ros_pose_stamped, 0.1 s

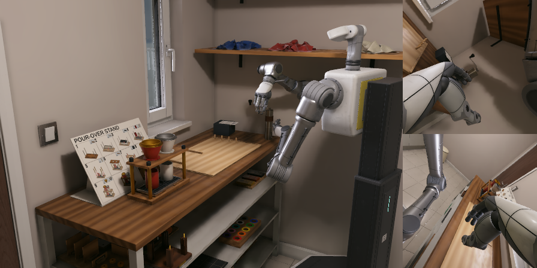R 474 115 1124, 13 0 -99, -22 98 -3, 34, tips 14 25 134, 26 76 136, 7 76 135, -11 43 71. L 505 -159 999, 25 -96 15, -96 -27 -7, 83, tips 11 -1 133, 25 -101 136, 6 -100 135, -11 -101 131. Base. Camera -778 1705 1564, 71 -65 -27, -68 -73 -1
right_pose: {position: {x: 0.4742, y: 0.1147, z: 1.1242}, orientation: {x: -0.109, y: 0.992, z: -0.008, w: 0.065}}
right_gripper: {position: 0.0343}
right_thumb: {thumb_x: 0.0144, thumb_y: 0.0253, thumb_z: 0.1341}
right_index: {index_x: 0.0260, index_y: 0.0757, index_z: 0.1358}
right_middle: {middle_x: 0.0066, middle_y: 0.0759, middle_z: 0.1355}
right_ring: {ring_x: -0.0108, ring_y: 0.0434, ring_z: 0.0713}
left_pose: {position: {x: 0.5050, y: -0.1587, z: 0.9985}, orientation: {x: 0.503, y: -0.414, z: 0.617, w: 0.442}}
left_gripper: {position: 0.0833}
left_thumb: {thumb_x: 0.0105, thumb_y: -0.0010, thumb_z: 0.1334}
left_index: {index_x: 0.0248, index_y: -0.1005, index_z: 0.1357}
left_middle: {middle_x: 0.0064, middle_y: -0.1004, middle_z: 0.1353}
left_ring: {ring_x: -0.0113, ring_y: -0.1013, ring_z: 0.1313}
base: {forward: 0.0000, left: 0.0000, turn_left: 0.000}

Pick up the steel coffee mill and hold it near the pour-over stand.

right_pose: {position: {x: 0.4743, y: 0.1127, z: 1.1243}, orientation: {x: -0.109, y: 0.992, z: -0.007, w: 0.065}}
right_thumb: {thumb_x: 0.0145, thumb_y: 0.0246, thumb_z: 0.1340}
right_index: {index_x: 0.0259, index_y: 0.0759, index_z: 0.1358}
right_middle: {middle_x: 0.0065, middle_y: 0.0759, middle_z: 0.1355}
right_ring: {ring_x: -0.0108, ring_y: 0.0433, ring_z: 0.0711}
left_pose: {position: {x: 0.5050, y: -0.1605, z: 0.9984}, orientation: {x: 0.503, y: -0.414, z: 0.616, w: 0.442}}
left_gripper: {position: 0.0832}
left_thumb: {thumb_x: 0.0109, thumb_y: -0.0009, thumb_z: 0.1334}
left_middle: {middle_x: 0.0064, middle_y: -0.1003, middle_z: 0.1353}
left_ring: {ring_x: -0.0113, ring_y: -0.1012, ring_z: 0.1313}
base: {forward: 0.0000, left: 0.0001, turn_left: 0.000}
